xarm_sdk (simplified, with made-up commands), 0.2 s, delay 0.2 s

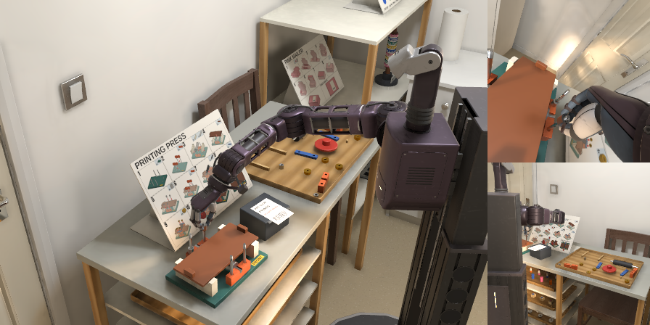R 610 -6 108, 3 6 -100, 81 58 6, 9, tips 12 29 104, 20 52 106, 5 50 105, -9 36 47, -18 35 43. Base. Camera 435 1246 1153, 4 -83 -55, -100 -5 0
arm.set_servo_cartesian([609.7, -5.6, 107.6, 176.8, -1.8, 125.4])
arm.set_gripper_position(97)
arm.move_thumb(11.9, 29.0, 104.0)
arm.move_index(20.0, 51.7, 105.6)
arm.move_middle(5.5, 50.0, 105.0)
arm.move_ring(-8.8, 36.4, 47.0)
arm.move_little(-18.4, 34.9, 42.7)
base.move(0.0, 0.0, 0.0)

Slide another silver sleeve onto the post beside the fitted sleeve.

arm.set_servo_cartesian([608.7, -5.8, 66.5, 178.1, -0.7, 125.4])
arm.set_gripper_position(0)
arm.move_thumb(14.0, 40.4, 99.8)
arm.move_index(18.2, 41.7, 102.3)
arm.move_middle(5.1, 45.8, 103.2)
arm.move_ring(-9.1, 35.8, 46.6)
arm.move_little(-17.8, 34.1, 43.3)
base.move(-0.2, -0.1, 0.0)
